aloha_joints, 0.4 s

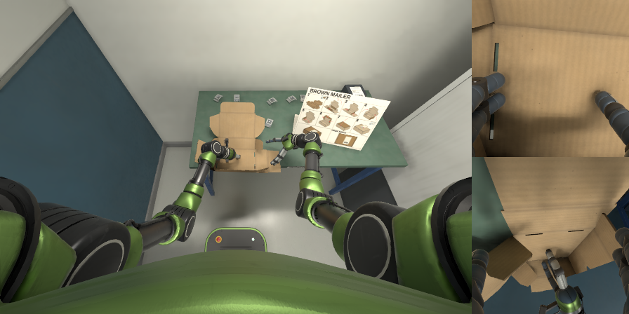R joints 17 17 63 54 -65 157, 578 -200 67, -13 69 -71, -99 -12 7, 126, tips 0 -75 146, 12 74 147, -12 74 147. L joints -15 8 77 38 -64 85, 564 47 21, 32 2 -95, -3 -100 -3, 93, tips 0 56 145, 12 -54 147, -12 -55 146. Torso joints 746. Base. Head 0 62. Camera 93 0 913, 47 0 -88, 0 -100 0
[-0.256, 0.146, 1.336, 0.655, -1.115, 1.492, 0.74, 0.000, 0.056, 0.145, 0.012, -0.054, 0.147, -0.012, -0.055, 0.146, 0.302, 0.303, 1.108, 0.951, -1.137, 2.738, 1.00, 0.000, -0.075, 0.146, 0.012, 0.074, 0.147, -0.012, 0.074, 0.147, 0.746, 0.000, 0.000, 0.000, 0.001, 1.082]

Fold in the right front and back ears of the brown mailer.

[-0.250, 0.154, 1.284, 0.679, -1.089, 1.453, 0.73, 0.000, 0.058, 0.146, 0.012, -0.054, 0.147, -0.012, -0.047, 0.148, 0.335, 0.143, 1.231, 1.075, -1.031, 2.633, 1.00, 0.000, -0.075, 0.145, 0.012, 0.073, 0.147, -0.012, 0.074, 0.146, 0.745, 0.000, 0.000, 0.000, 0.000, 1.082]
